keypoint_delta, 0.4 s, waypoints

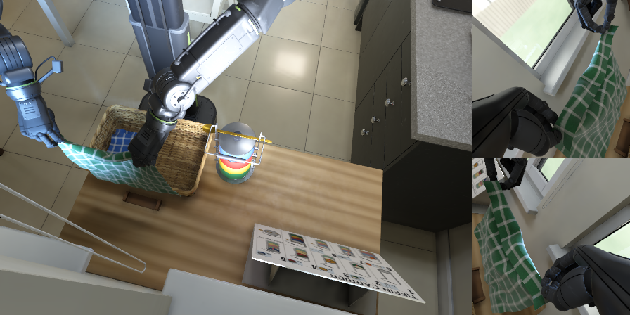R -399 691 365, 1 100 -4, 30 -4 -95, 0, tips 13 38 102, 19 46 104, 5 46 104, -8 36 47, -18 35 43. L -180 691 316, -3 100 -4, 67 5 74, 0, tips 13 -34 102, 19 -46 105, 5 -46 103, -8 -36 47, -18 -35 43. Base. Camera 1069, 4 91 42, 100 -4 0

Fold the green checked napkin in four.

R500500500t501502499i500498500m501499500r500499501l500500500 L500500500501500500501500500t500496499i499502499m500501500r500501500l500500500 B500578500
